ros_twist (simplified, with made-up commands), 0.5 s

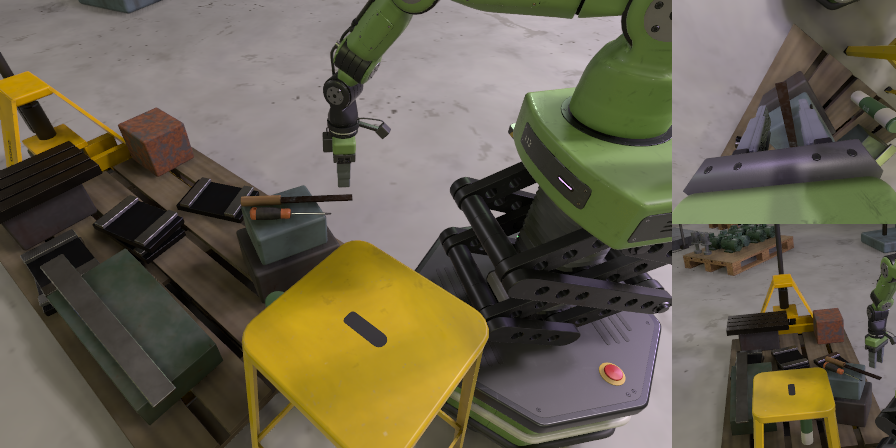R 377 -302 438, 1 0 -100, 13 99 0, 41. Camera 515 466 1056, -11 -70 -71, -99 17 -2

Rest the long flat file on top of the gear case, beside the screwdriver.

twist: {linear: {x: -0.027, y: 0.022, z: 0.089}, angular: {x: 0.00, y: 0.00, z: 0.00}}
gripper: {position: 0.041}
